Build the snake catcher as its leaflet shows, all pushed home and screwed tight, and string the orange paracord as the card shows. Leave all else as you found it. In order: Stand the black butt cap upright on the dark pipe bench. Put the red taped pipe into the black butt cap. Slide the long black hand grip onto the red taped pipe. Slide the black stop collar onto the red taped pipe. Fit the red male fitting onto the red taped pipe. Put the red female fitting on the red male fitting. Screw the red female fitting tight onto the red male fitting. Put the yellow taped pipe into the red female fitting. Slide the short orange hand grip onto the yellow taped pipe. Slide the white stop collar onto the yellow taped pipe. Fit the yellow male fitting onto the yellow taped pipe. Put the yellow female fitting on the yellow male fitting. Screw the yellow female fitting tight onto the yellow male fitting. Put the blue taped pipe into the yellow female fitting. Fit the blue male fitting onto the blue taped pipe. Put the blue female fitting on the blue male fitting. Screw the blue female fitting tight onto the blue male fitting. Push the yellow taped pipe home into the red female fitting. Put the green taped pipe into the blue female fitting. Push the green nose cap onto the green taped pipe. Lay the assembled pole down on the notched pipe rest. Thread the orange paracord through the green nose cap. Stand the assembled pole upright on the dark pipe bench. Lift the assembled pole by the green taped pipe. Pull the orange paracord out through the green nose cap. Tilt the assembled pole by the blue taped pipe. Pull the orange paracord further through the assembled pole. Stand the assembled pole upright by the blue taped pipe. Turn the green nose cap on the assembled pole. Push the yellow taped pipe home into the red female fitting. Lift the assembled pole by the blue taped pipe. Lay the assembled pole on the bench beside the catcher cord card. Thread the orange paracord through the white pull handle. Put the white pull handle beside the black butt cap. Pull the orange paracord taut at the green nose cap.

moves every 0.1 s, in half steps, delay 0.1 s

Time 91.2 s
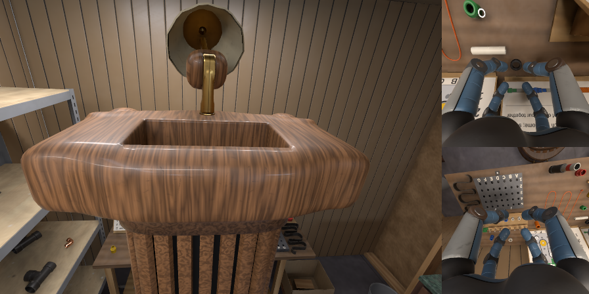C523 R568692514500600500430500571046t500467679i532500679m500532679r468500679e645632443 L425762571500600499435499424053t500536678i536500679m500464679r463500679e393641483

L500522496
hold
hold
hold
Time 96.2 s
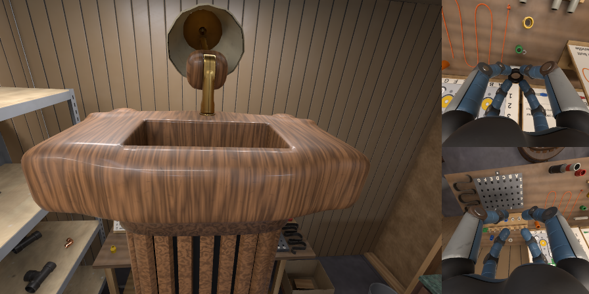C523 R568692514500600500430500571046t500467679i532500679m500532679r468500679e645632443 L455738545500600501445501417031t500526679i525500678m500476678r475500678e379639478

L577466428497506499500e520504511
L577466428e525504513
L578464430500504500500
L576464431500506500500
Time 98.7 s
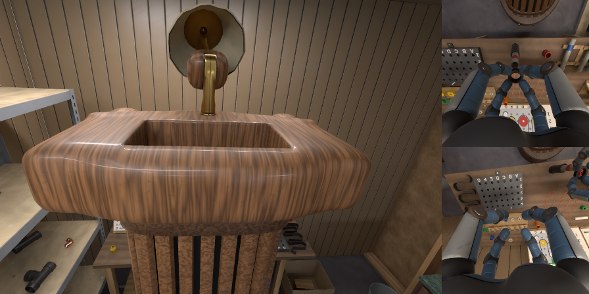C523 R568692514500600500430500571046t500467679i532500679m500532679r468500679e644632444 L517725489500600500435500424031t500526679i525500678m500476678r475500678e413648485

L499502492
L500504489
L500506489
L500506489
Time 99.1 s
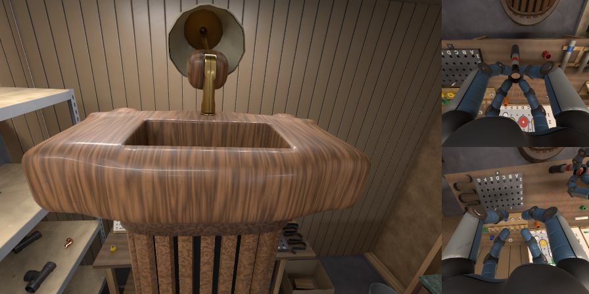C523 R568692514500600500430500571046t500467679i532500679m500532679r468500679e644632444 L517725488500600500435500424031t500526679i525500678m500476678r475500678e413649485

L500504489
L500504489
L500506489
L500506489
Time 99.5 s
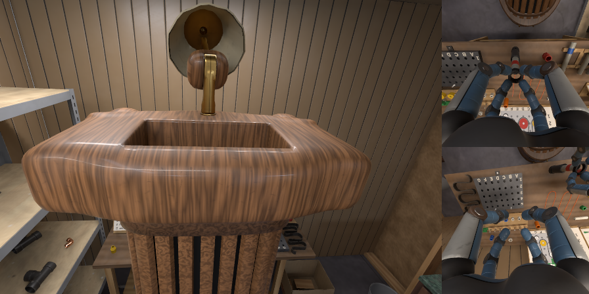C523 R568692514500600500430500571046t500467679i532500679m500532679r468500679e644632444 L517727486500600500435500424031t500526679i525500678m500476678r475500678e413650484

L499508494
L498510496
L497510497
L497510497
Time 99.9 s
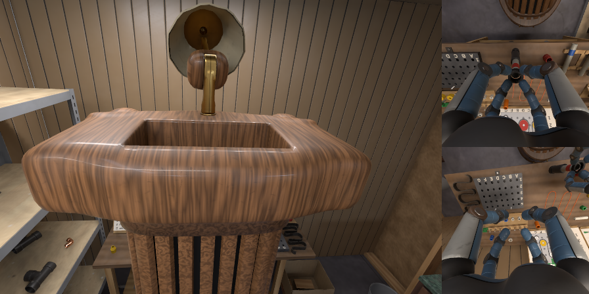C523 R568692514500600500430500571046t500467679i532500679m500532679r468500679e644632444 L518729485500600500435500424031t500526679i525500678m500476678r475500678e413651483

L497510497
L498506496
L499502498
hold
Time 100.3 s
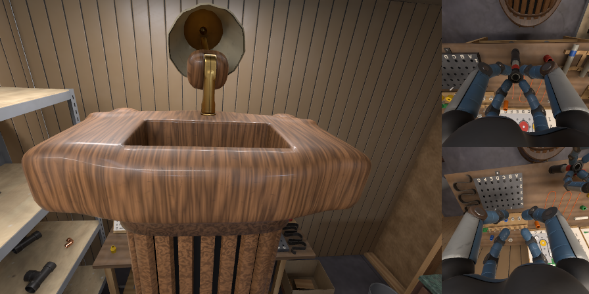C523 R568692514500600500430500571046t500467679i532500679m500532679r468500679e644632444 L518731485500600500435500424031t500526679i525500678m500476678r475500678e413652482

hold
hold
L497508497
L497520497
L499532498r506501498e505504498
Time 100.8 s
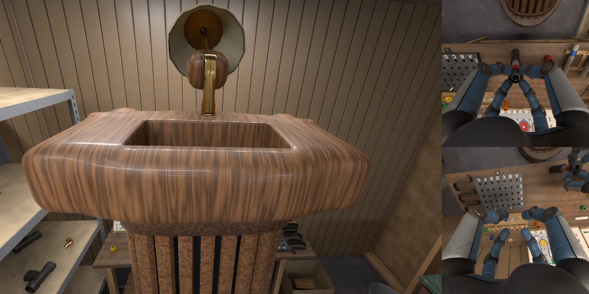C523 R568692514500600500430500571046t500467679i532500679m500532679r468500679e644632444 L518732485500600500435500424031t500526679i525500678m500476678r475500678e414652482

L499542498
L497548497
L497548497
L499536498
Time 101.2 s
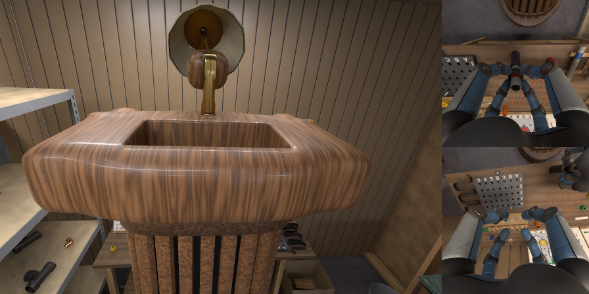C523 R568692514500600500430500571046t500467679i532500679m500532679r468500679e644632444 L518741485500600499435500424031t500526679i525500678m500476678r474500679e415655480

L499522498
L497510497
L498502496
hold
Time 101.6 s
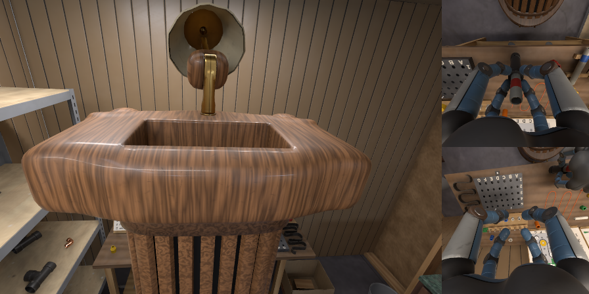C523 R568692514500600500430500571046t500467679i532500679m500532679r468500679e644632444 L518747485500600500435500424030t500526679i525500678m500476678r475500679e415657478

hold
Lt500492496i489500495m499510495r510501495
L497506499t500484491i478500488m499521488r522501488
L497512497t500475485i465500478m500533478r534501478
L497514497t500473484i463500475m500536476r537501476
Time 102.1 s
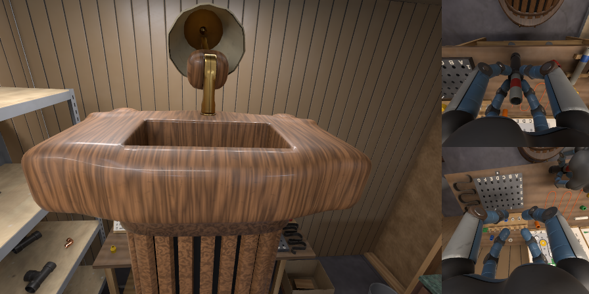C523 R568692514500600500430500571046t500467679i532500679m500532679r468500679e644632444 L518747486500600500435500424029t500525678i524500678m500477677r476500678e415657478

L497516497
L497520499m500536476r537500476e507500501
L497526499
L496528500
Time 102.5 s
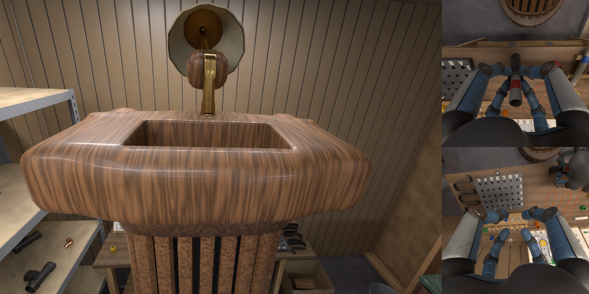C523 R568692514500600500430500571046t500467679i532500679m500532679r468500679e644632444 L518748485501600500435500424028t500525678i523499677m500477677r476500677e416657478

L497500499
hold
hold
hold
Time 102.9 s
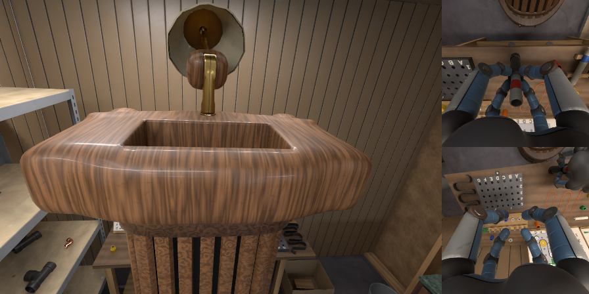C523 R568692514500600500430500571046t500467679i532500679m500532679r468500679e644632444 L518748486500600500435500424028t500525678i523499677m500477677r476500678e416657478

hold
hold
hold
hold
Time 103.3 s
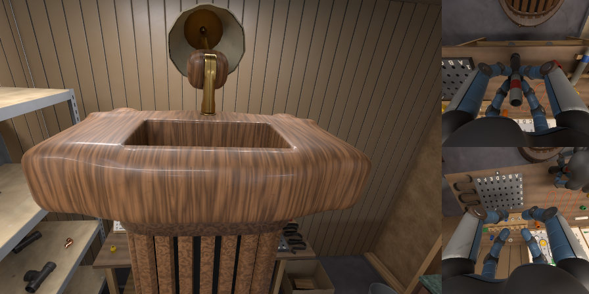C523 R568692514500600500430500571046t500467679i532500679m500532679r468500679e644632444 L518748486500600500435500424028t500525678i523499677m500477677r476500678e416657478

L499498498
hold
hold
L497500497
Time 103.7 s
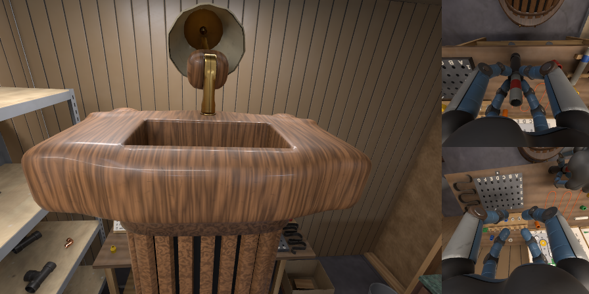C523 R568692514500600500430500571046t500467679i532500679m500532679r468500679e644632444 L518748486500600500435500424028t500525678i523499677m500477677r476500678e416657478

Lt500478487i468500480m500531480r532500479
Lt500491495i486500493m500514493r514500493
L497502497t500501500i500500501m500500501r500500501
Lt500501500i501500500m500499500r499500500
Lt500501500i501500500m500498500r499500500
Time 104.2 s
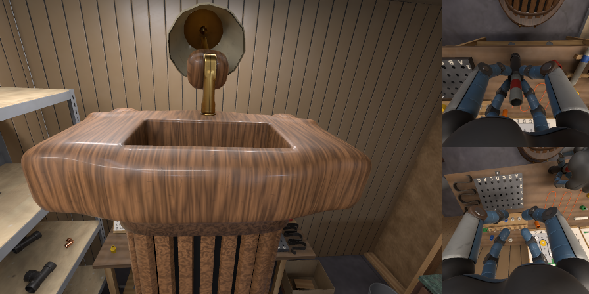C523 R568692514500600500430500571046t500467679i532500679m500532679r468500679e644632444 L518748486501600500435500424031t500526678i525500678m500476678r475500679e415657478

Lt500501499i501500499m500498499r498500499
Lt500504499i504500499m500495499r495500499
Lt500506500i506500500m500493500r494500500
Lt500505501i507500501m500494501
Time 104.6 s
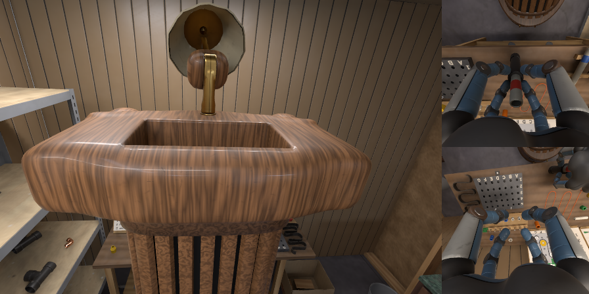C523 R568692514500600500430500571046t500467679i532500679m500532679r468500679e644632444 L518748486500600500435500424037t500529677i528500677m500473677r472500678e415657478

Lt500502501i504500501r497500501
hold
Lt500500501m500499501
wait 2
L498498496
L498484496
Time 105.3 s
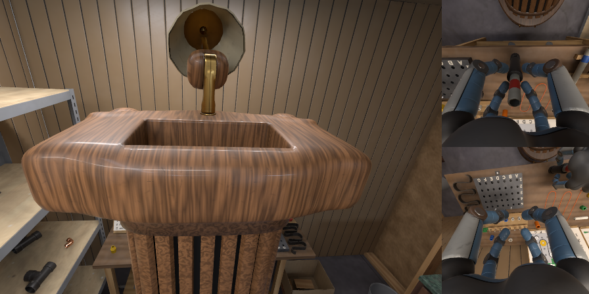C523 R568692514500600500430500571046t500467679i532500679m500532679r468500679e644632444 L518748486500600500435500424046t500533679i533500678m500467679r468500678e415657478

L497466497
L497440499
L497418499e495472524
L488408508500506500500e488460532
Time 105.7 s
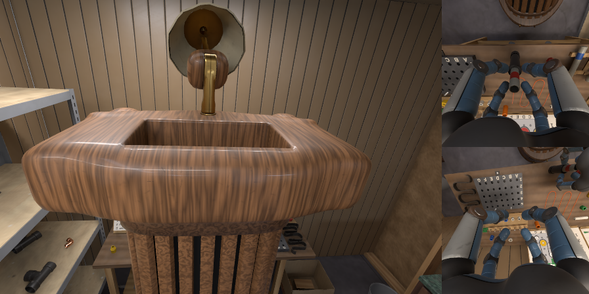C523 R568692514500600500430500571046t500467679i532500679m500532679r468500679e644632444 L518738485501600500435500424046t500533679i533500678m500467679r468500678e414655479

L474410520500512500500e477454532
L455428542498520501500
L436452557498528501500
L425470566500534500500
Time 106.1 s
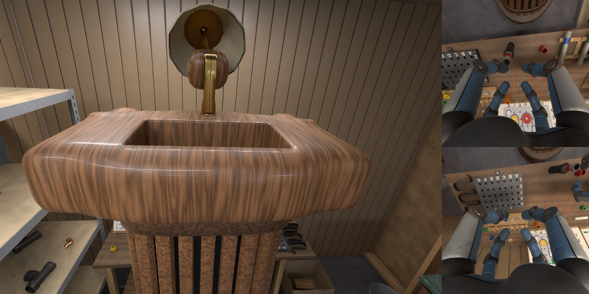C523 R568692514500600500430500571046t500467679i532500679m500532679r468500679e644632444 L511721492501600500427501432046t500533679i533500678m500467679r468500678e408646486

L424480569501536502500
L424484569499534503500e447446513
L424484569498534501500e447448508
L424486569500534500500e449452503
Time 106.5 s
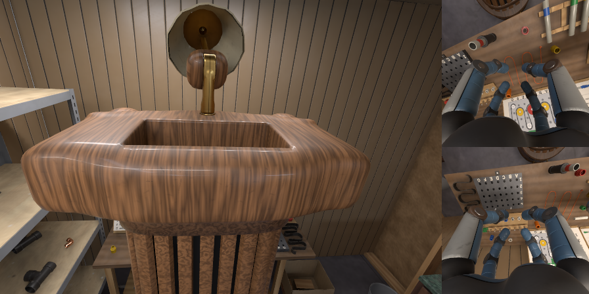C523 R568692514500600500430500571046t500467679i532500679m500532679r468500679e644632444 L494717508500600500411500454046t500533679i533500678m500467679r468500678e394634488

L424486569502534499500e454454501
L424484569500534500500
L424484569500534500500
L424486569501534502500
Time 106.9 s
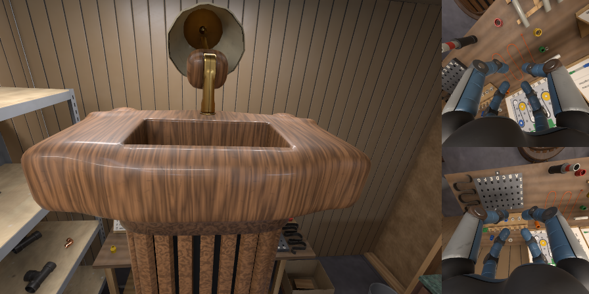C523 R568692514500600500430500571046t500467679i532500679m500532679r468500679e645632443 L475713526500600499401500483046t500533679i533500678m500467679r468500678e380622488

L424486569503534501500
L425484568502534499500e474462501
L424484569500534500500e476462500
L423484567500534500500e482470499
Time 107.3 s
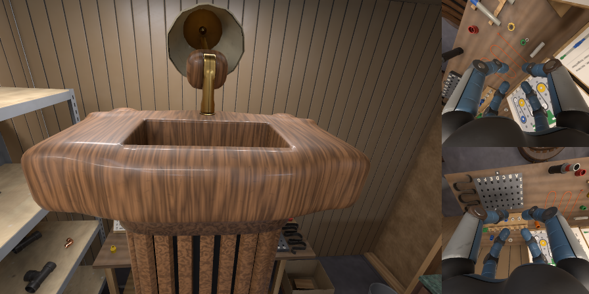C523 R568692514500600500430500571046t500467679i532500679m500532679r468500679e645632443 L461711541500600500400500506046t500533679i533500678m500467679r468500678e375616488

L425484566502534499500e487474501
L424484569503534501500
L424486569503536501500
L425486566500536500500
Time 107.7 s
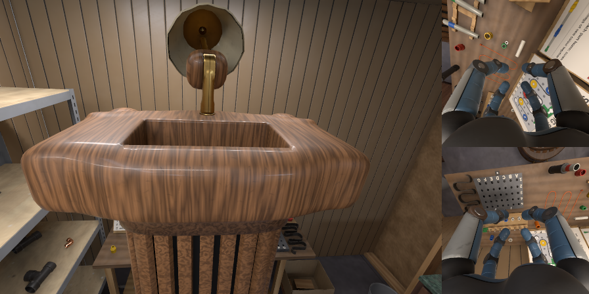C523 R568692514500600500430500571046t500467679i532500679m500532679r468500679e645632443 L444708557500600500405500533046t500533679i533500678m500467679r468500678e371609487

L425484566500534500500e507482510
L427484568503532501500e512484512
L432486563503532501500e517490514
L444490547503526501500e516496512
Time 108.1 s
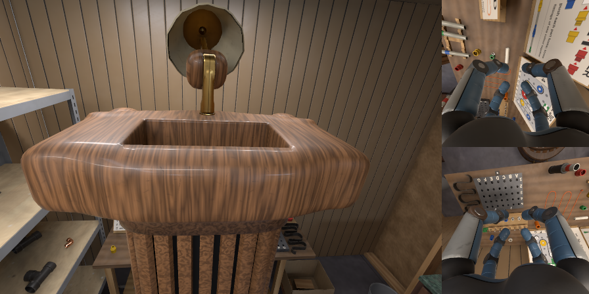C523 R568692514500600500430500571046t500467679i532500679m500532679r468500679e645632443 L428705572500600499417501556046t500533679i533500678m500467679r468500678e371606489

L461492531503516501500e513498510
L480494513503508501500
L493496503
hold
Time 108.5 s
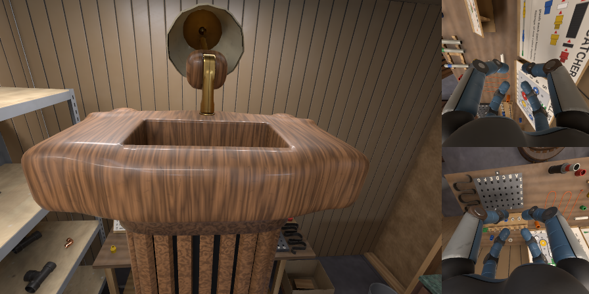C523 R568692514500600500430500571046t500467679i532500679m500532679r468500679e645632443 L421704579500600500424500565046t500533679i533500678m500467679r468500678e373604490

hold
L498500496
R499504498 L498504496
R498516496e497516508 L498516496e509520505
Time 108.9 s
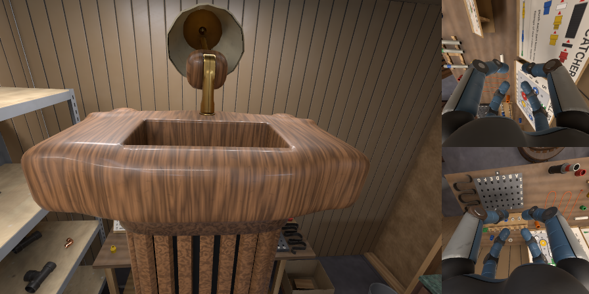C523 R568692514500600500430500571046t500467679i532500679m500532679r468500679e645632443 L421704579500600500424500565046t500533679i533500678m500467679r468500678e373605490

R498528496e497532508 L498528496e509534505
R497538499e497542508 L498538496e509544505
R497546499e496544506 L499546498e511550504
R498550496e495546504 L499552498e513552505
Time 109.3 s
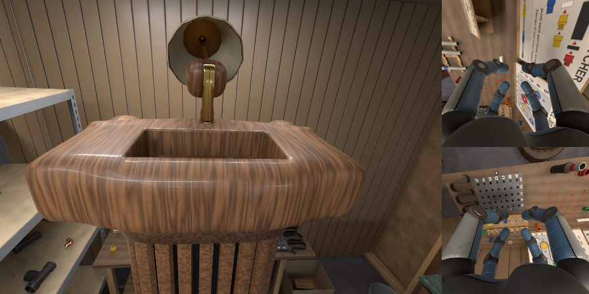C523 R568700514500600500430500571046t500467679i532500679m500532679r468500679e645638443 L421711579500600500424500565046t500533679i533500678m500467679r468500678e373610490

R499544498e497544503 L499544498e511546504
R499538498e496540506 L498536496e508542503
R498534496e497536508 L498534496e508540503
R498532496e499536507 L498532496e509538505
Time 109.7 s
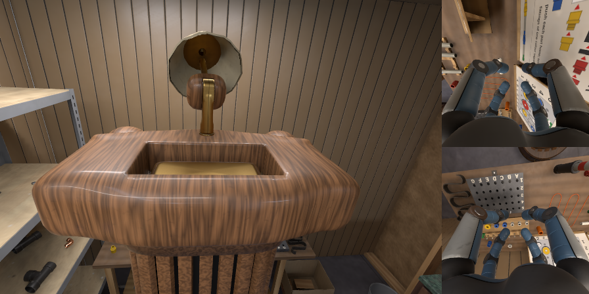C523 R568711514500600500430500571046t500467679i532500679m500532679r468500679e644650443 L421722579500600500424500565046t500533679i533500678m500467679r468500678e373622490

R499534498e497538508 L498534496e509540505
R499536498e497538508 L499536498e509542505
R499538498e497540508 L499538498e509544505
R498540496e496542506 L498540496e509544505
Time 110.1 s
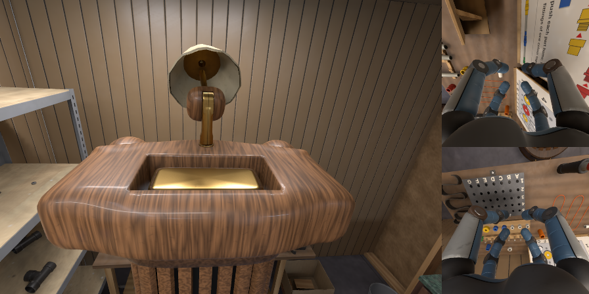C523 R568718514500600500430500571046t500467679i532500679m500532679r468500679e644656443 L421730579500600500424500565046t500533679i533500678m500467679r468500678e373629490

R498536496e496540506 L498536496e508542503
R498534496e499536507 L498534496e509540505
R499528498e500536509 L498530496e507538506
R499518498e499530512 L499520498e506530504
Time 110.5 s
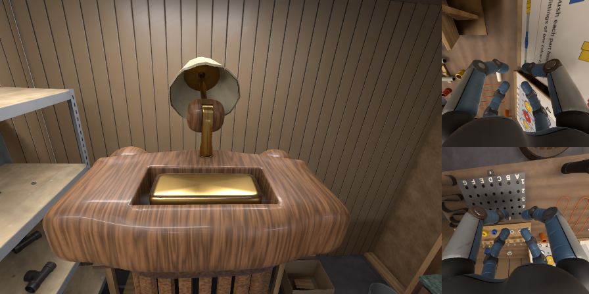C523 R568726514500600500430500571046t500467679i532500679m500532679r468500679e644665443 L421738579500600500424500565046t500533679i533500678m500467679r468500678e373637490

hold
R498500496
hold
hold
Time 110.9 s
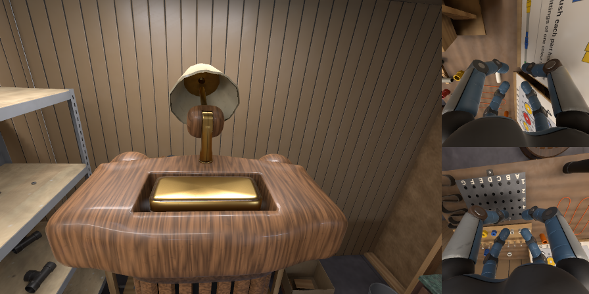C523 R568728514500600500430500571046t500467679i532500679m500532679r468500679e645668443 L421740579500600500424500565046t500533679i533500678m500467679r468500678e373640490

hold
L482502495
L462506493
L435512492
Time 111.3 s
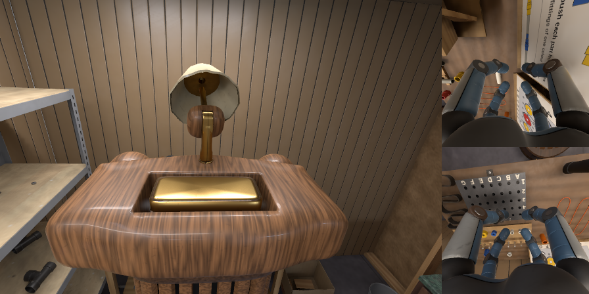C523 R568728514500600500430500571046t500467679i532500679m500532679r468500679e645668443 L419740579500600500424500565046t500533679i533500678m500467679r468500678e372641490

L414516490e473508479
L403518489e472508477
L398518488e474514476
L398518488e477514477
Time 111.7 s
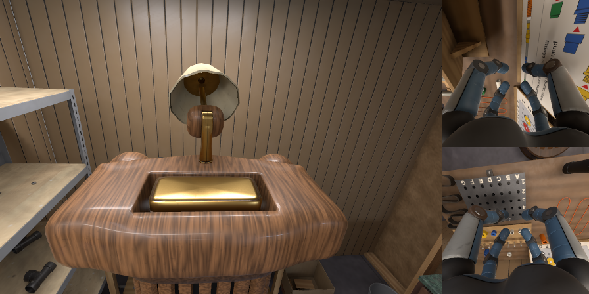C523 R568728514500600500430500571046t500467679i532500679m500532679r468500679e645668443 L400744577500600500424500565046t500533679i533500678m500467679r468500678e365642484

R499500498 L398520488500500500500e480512480
L400518488e484512483
L398518488e487516482
L398518488e492514488
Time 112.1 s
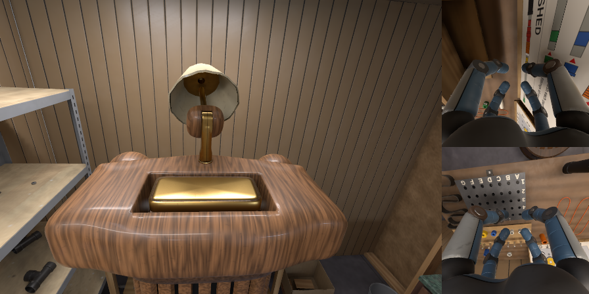C523 R568728514500600500430500571046t500467679i532500679m500532679r468500679e645669443 L378749575501600500424500565046t500533679i533500678m500467679r468500678e359644478

L398518488e497514493
L399520486e500516496
L401522485e505518502
L403526484
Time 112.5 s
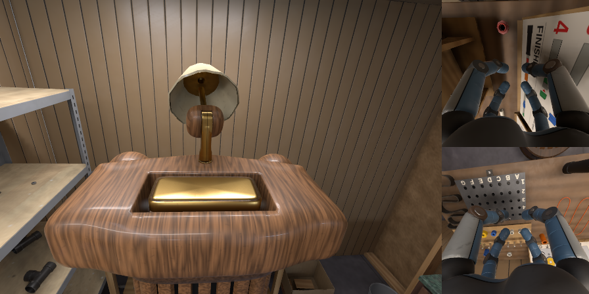C523 R568728514500600500430500571046t500467679i532500679m500532679r468500679e645668443 L355753573501600500424501565046t500533679i533500678m500467679r468500678e356647474

L410530481
L428538477
L448544477
L471544478
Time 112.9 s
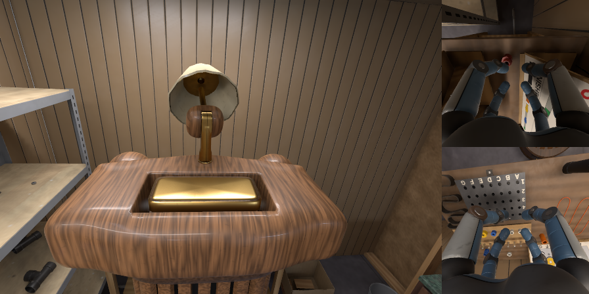C523 R568728514500600500430500571046t500467679i532500679m500532679r468500679e645669443 L336762569501600500424501565046t500533679i533500678m500467679r468500678e357652474

L489544481
L499540483
L503538483
L502534486
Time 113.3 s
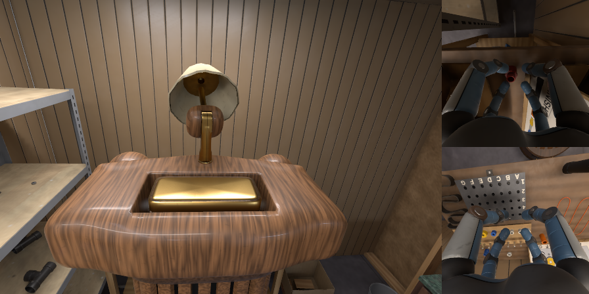C523 R568728514500600500430500571046t500467679i532500679m500532679r468500679e645669443 L334772566501600500424501565046t500533679i533500678m500467679r468500678e360659473

L503530488
L503514492
hold
hold
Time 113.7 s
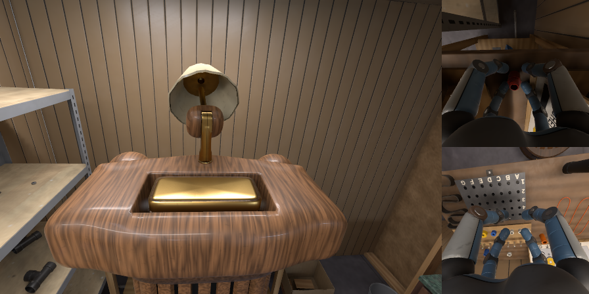C523 R568728514500600500430500571046t500467679i532500679m500532679r468500679e645669443 L334777564500600500424500565046t500533679i533500678m500467679r468500678e362662473

hold
hold
L503498497
L505496496
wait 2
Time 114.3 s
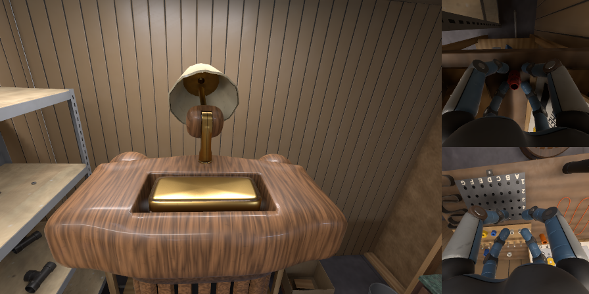C523 R568728514500600500430500571046t500467679i532500679m500532679r468500679e645669443 L334777564500600500424500565046t500533679i533500678m500467679r468500678e362662473

hold
L507496497t500498499i499500500m500502499r501500500e510494513
L509494496t500494497i493500497m500508496r507500497e505494511
Lt500498499i498500499m500503499r502500499
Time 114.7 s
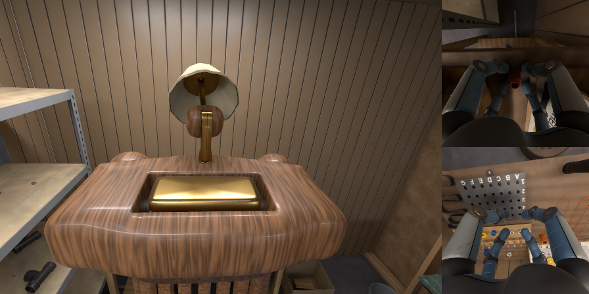C523 R568728514500600500430500571046t500467679i532500679m500532679r468500679e645668443 L335777564500600500424500565044t500532679i532500678m500468678r468500678e361661473

L502496495t500495498i493500497m500507497r507500497
Lt500492497i489500495m500511495r511500495
Lt500490496i486500494m500514494r514500494
Lt500505503i506500504m500493504r494500504
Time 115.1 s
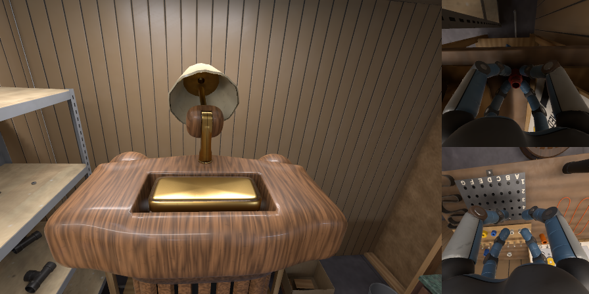C523 R568728514500600500430500571046t500467679i532500679m500532679r468500679e645668443 L335776564500600500424500565028t500524676i523500675m500477674r477500675e360661472

Lt500498499i497500499m500502499r504500499
Lt500487493i481501489m500518490r519500489
Lt500474484i464500476m500536476r536500476
Lt500478487i468500479m500531480r531500479
